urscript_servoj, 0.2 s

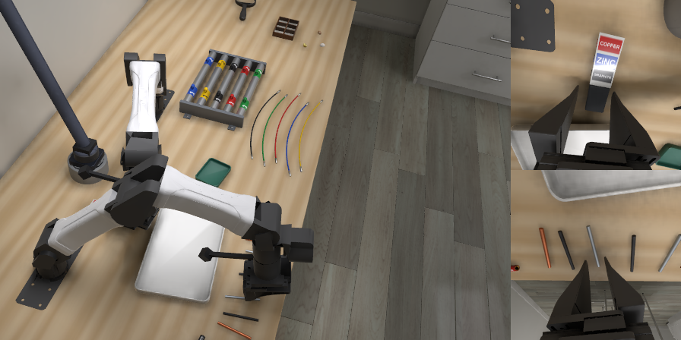R joints 9 43 65 64 92 -3, 502 -237 831, 15 -1 -99, -20 98 -4, 28. L joints 70 46 61 76 81 65, 145 -128 839, -17 -1 -99, 8 100 -2, 54. Camera 549 -837 1864, -9 68 -73, 96 25 11
servoj([0.1585, 0.7562, 1.1260, 1.1089, 1.6031, -0.0491]) # right
rq_move(161) # right
servoj([1.2206, 0.8025, 1.0680, 1.3207, 1.4101, 1.1357]) # left
rq_move(71) # left

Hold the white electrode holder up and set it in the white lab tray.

servoj([0.1593, 0.7775, 1.1400, 1.0788, 1.6046, -0.0527]) # right
servoj([1.2196, 0.8105, 1.0998, 1.2873, 1.4143, 1.1343]) # left
